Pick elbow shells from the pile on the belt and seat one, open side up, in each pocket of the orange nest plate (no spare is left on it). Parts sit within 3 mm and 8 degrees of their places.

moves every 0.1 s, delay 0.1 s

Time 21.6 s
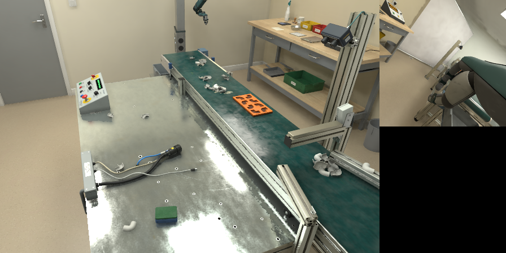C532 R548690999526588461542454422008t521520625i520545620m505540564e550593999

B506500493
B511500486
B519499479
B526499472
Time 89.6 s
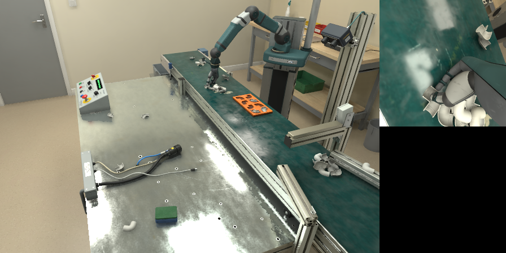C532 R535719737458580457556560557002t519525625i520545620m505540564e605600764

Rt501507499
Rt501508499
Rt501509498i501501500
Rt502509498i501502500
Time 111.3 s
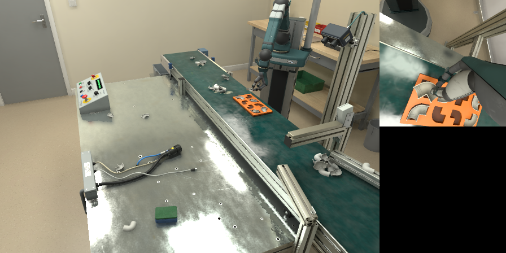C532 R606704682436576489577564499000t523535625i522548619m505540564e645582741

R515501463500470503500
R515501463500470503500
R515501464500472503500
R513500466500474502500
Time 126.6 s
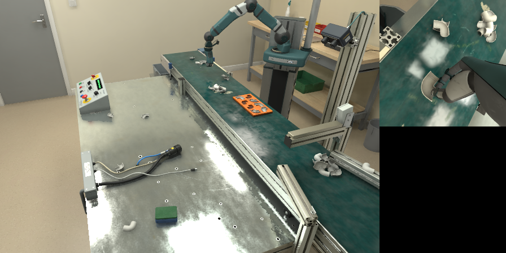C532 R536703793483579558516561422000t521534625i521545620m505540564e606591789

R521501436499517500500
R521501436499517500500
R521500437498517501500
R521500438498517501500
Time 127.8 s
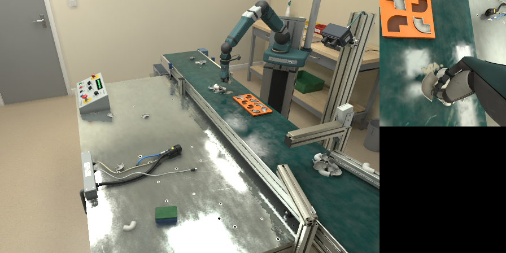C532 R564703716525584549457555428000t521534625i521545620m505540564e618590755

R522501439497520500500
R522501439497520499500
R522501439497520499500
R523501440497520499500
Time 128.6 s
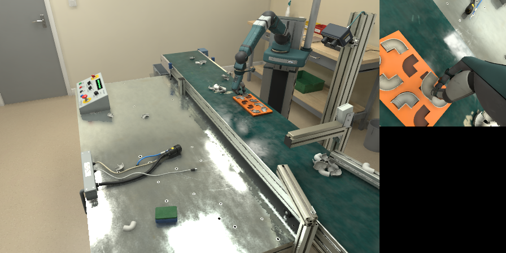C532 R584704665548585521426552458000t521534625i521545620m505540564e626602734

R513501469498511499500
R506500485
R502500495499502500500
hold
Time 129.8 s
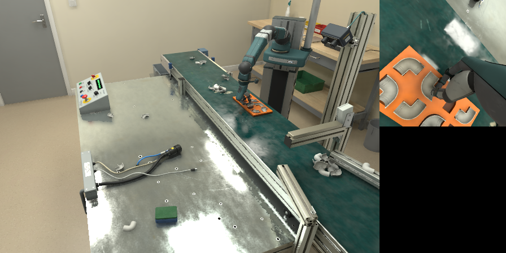C532 R590713652556580522426560471000t521534625i521545620m505540564e626622722

R499505500
R499502500
Rt502506498i500500499
Ri500501500
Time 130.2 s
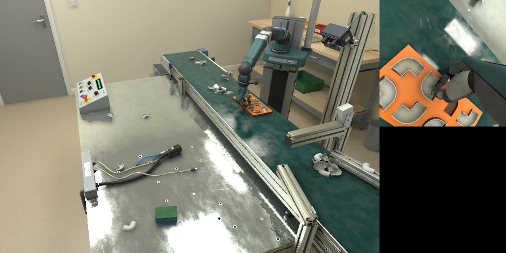C532 R590715652556580522426560471000t521534625i521545620m505540564e626624722

Rt503506498
Rt500495500
Ri499500500
Rt498495500i499499499
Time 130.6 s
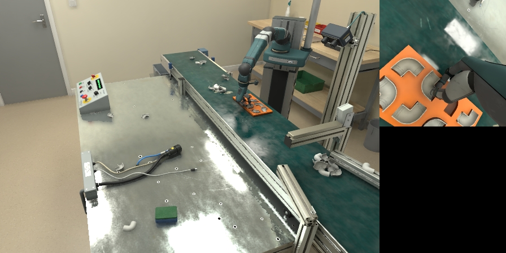C532 R590715652556580522426560471000t522532625i521546620m505540564e626624722

Rt497494500
Rt498494500i500499500
Rt499496500
Rt500499500i500500501
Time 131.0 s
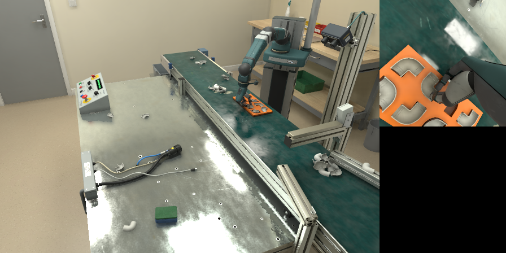C532 R590715652556580522426560471003t520525625i520545619m505540564e626624722

hold
Rt499500500i500501500
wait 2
R498499500
R496497499
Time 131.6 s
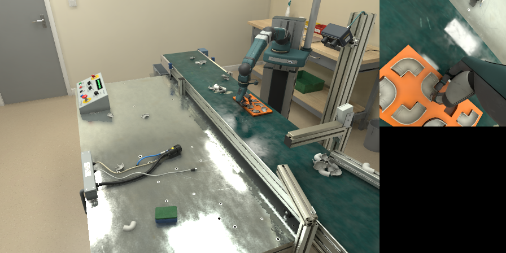C532 R590715652556580522426560471003t519525625i520545619m505540564e626624722

R497489499
R500483500
R507485500
R514494500
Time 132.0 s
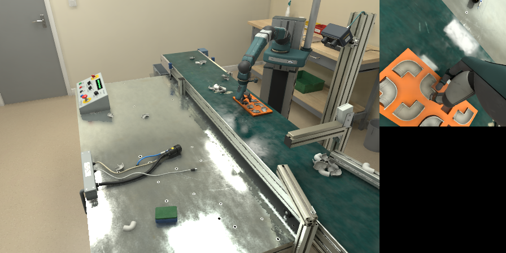C532 R589710652556580522426560471003t519525625i520545619m505540564e626623722

R520501500
R522504500
R515504500
R505505500
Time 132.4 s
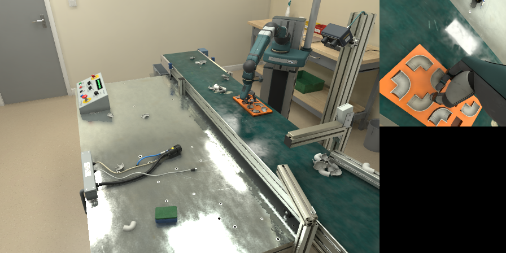C532 R597711652556580522426560470003t519525625i520545619m505540564e629617722

R499508500
R498510501
R498509501
R498507501
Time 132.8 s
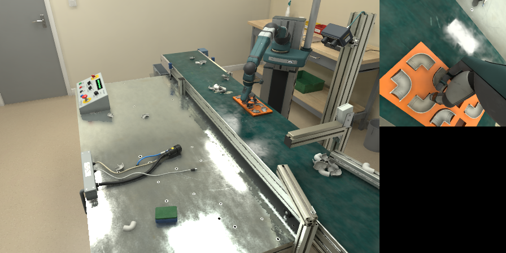C532 R597714652556580522426560470003t519525625i520544619m505540564e630618722

R498506502
R498503503i500503502
R497492504500501500500
R493480506498502501500
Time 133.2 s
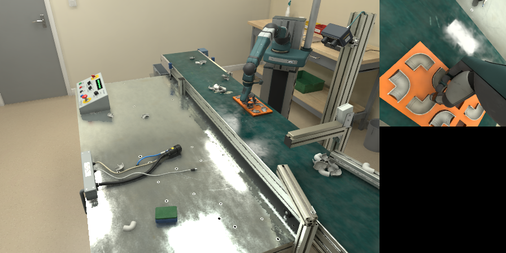C532 R596714652556580522426560470001t519524625i520540617m505540564e629618722

R483474512494504504500
R477476518492506506500
R482486514494504504500
R492495506
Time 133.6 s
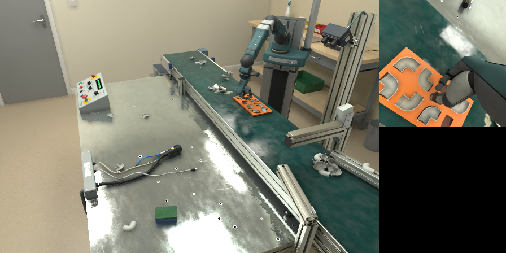C532 R589705657552585511420553470003t519524625i520544619m505540564e629607728

hold
R501500500500500500500
hold
R500500500
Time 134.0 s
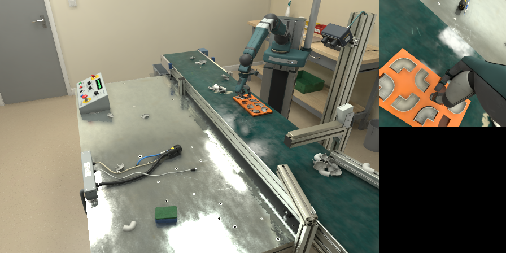C532 R588705658552585510420552470003t519524625i520544619m505540564e628605729

R499501499
R498503494501499499500
R496505489503499498500
R495507485504498497500
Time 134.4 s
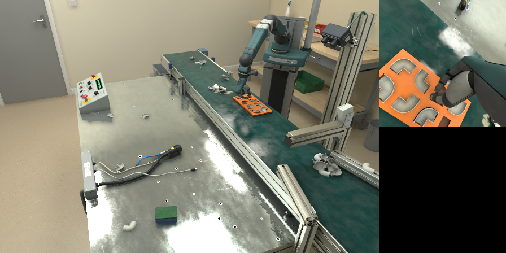C532 R588705656552585512421553470003t519524625i520544619m505540564e628607729

R494508483504498497500
R494508482504498497500
R495508483504498497500
R496511488503498498500
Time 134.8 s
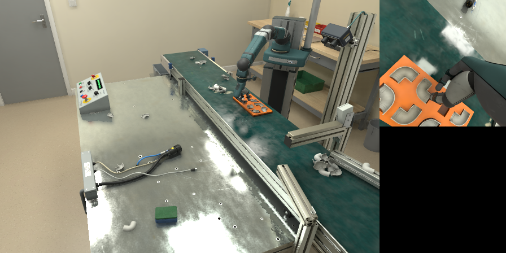C532 R585708650555581518424558471003t519524625i520544619m505540564e625621723

R498513494502499499500
R500513499
R501511500
R502506500
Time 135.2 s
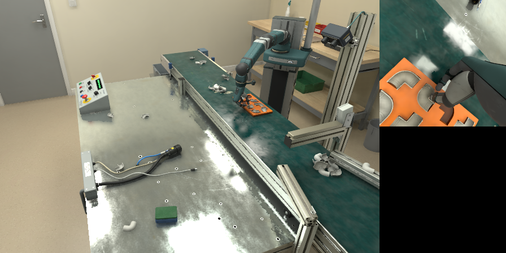C532 R585713647556580521425560472003t519524625i520544619m505540564e624635720

R502502501500500500500
R503500501t499499501
R503500502t499499500
R502500501
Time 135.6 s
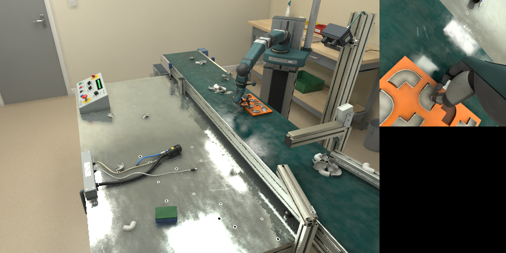C532 R586715648556580521425560472004t518524625i520544619m505540564e624635720

hold
R500500500
R499497500t500501500
R498490500
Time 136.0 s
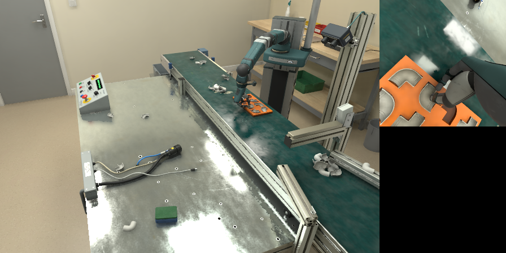C532 R586714648556580521425560472004t518523625i520544619m505540564e625633720

R498484501
R501484506498500501500
R503487513496501503500
R504490518495501503500
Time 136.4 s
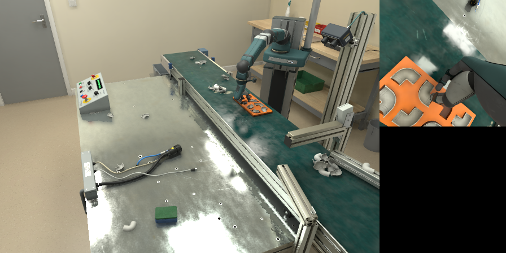C532 R586709649555581520425559471003t518524625i520544619m505540564e625628721

R504491519495501503500
R504492516495501503500
R504493514496501503500
R502496509
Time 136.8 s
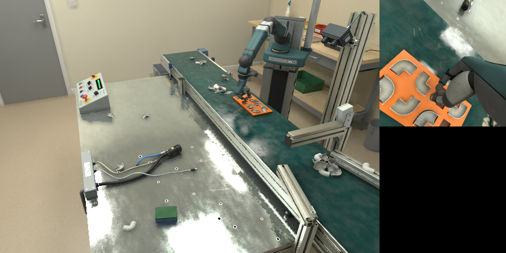C532 R588706656552585513421553468003t518524625i520544619m505540564e627610727

hold
hold
R500500500
R503501500
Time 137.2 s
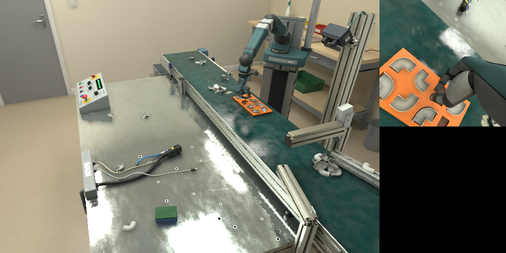C532 R588705657551585512421552468003t518524625i520544619m505540564e628606729

R513508496504500497500
R522516492508499494500
R520520491508499495500
R512519495505500497500
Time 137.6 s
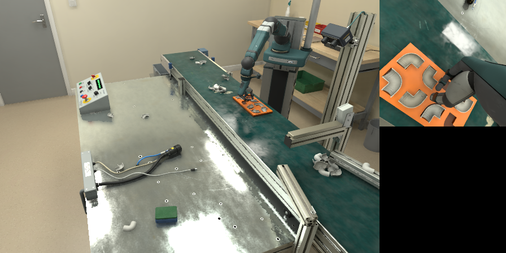C532 R594709656555581518424558471003t518524625i520544619m505540564e629610726

R505514498
R502510499
R501507498
R500502498
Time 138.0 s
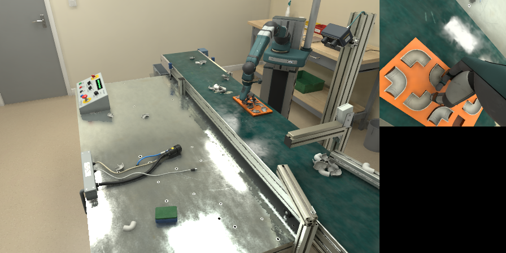C532 R596715655557580520425560473002t518524625i520543619m505540564e629616723

R498490501499500501500
R493478503497501502500
R484473508494503504500
R478478512492504506500
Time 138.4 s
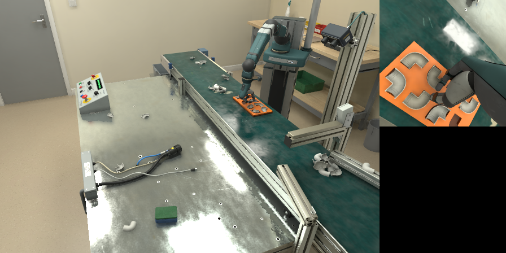C532 R594709655555582517423558472003t518524625i520544619m505540564e629613724

R483487509494503504500
R493495504
hold
hold
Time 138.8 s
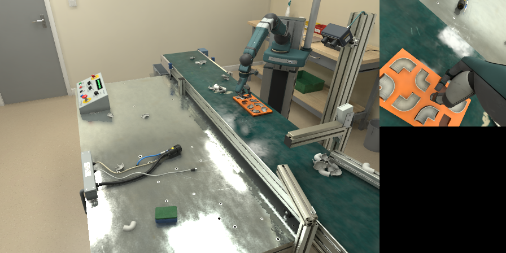C532 R589705658552585510420552471003t518524625i520544619m505540564e628605729

R497500511500502500500
R494500524500505500500
R489500542499508500500
R486500557500511500500
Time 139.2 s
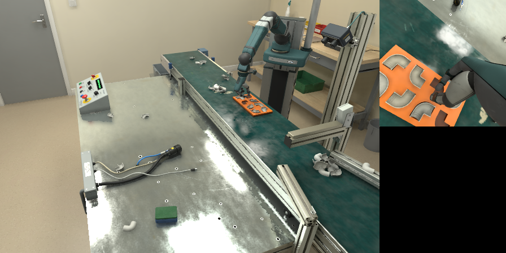C532 R587705664552585507419552475003t518524625i520544619m505540564e628602732

R484499565500513500500
R484499567500514500500
R484500568500514500500
R484500568500515499500
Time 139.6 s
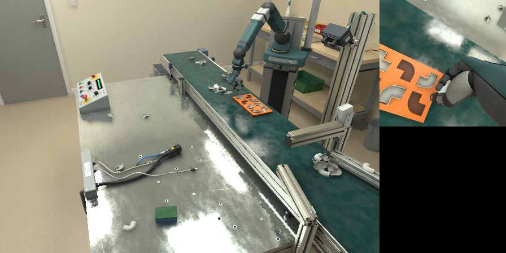C532 R580705690552585496415552490003t518524625i520544619m505540564e626590745

R484500568500516499500
R484500569500516499500
R484500569500517499500
R484500569500517500500
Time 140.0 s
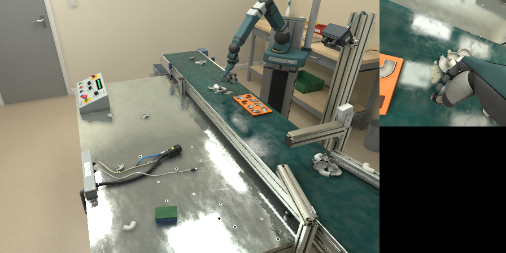C532 R574705717551585484415552509003t518524625i520544619m505540564e624583758

R484500569500518500500
R485500569500519499500
R485500569500519499500
R485501569500519500500
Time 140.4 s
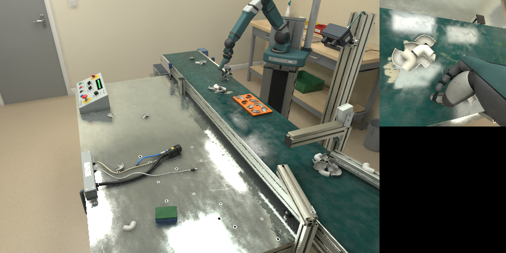C532 R568705744545585471421553531003t518524625i520544619m505540564e623579772

R485500569500519500500
R485500569500519500500
R485500569500519500500
R485500569500519500500
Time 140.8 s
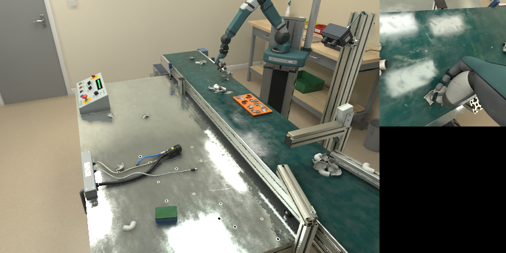C532 R561705771536584460432553551003t518524625i520544619m505540564e621578784

R485500569500519500500
R485500569500519500500
R486500569500518500500
R486500568500517500500
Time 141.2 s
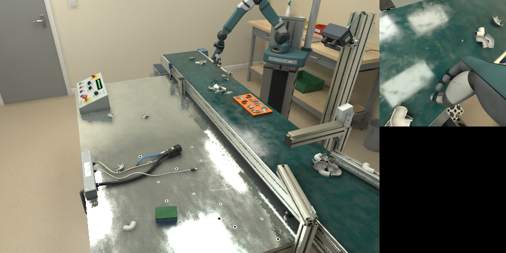C532 R555705798524584451449553567003t518524625i520544619m505540564e619579797

R486500568500516500500
R486501567500516501500
R485501567500515501500
R485500568500514500500
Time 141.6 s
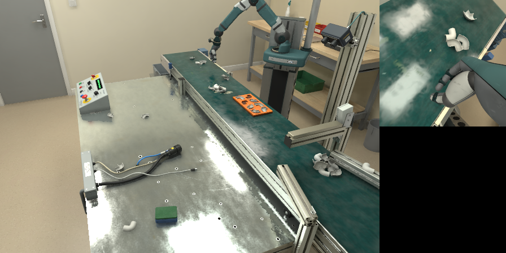C532 R548705825511584447466553577003t518524625i520544619m505540564e616584809

R485500567500513500500
R486500566500513501500
R486500565500512501500
R487500562500511501500
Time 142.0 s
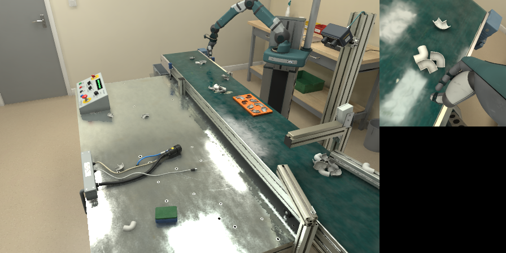C532 R542705852501584445481554582003t518524625i520544619m505540564e613592821

R490501549500509501500
R493500533500506501500
R496500516
R499500506
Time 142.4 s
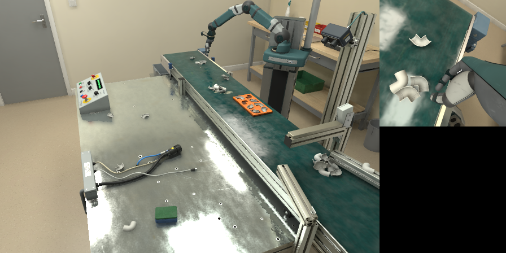C532 R537705870495584445490554584003t518524625i520544619m505540564e611601831

hold
hold
R493505499499500498500
R486510500497500496500
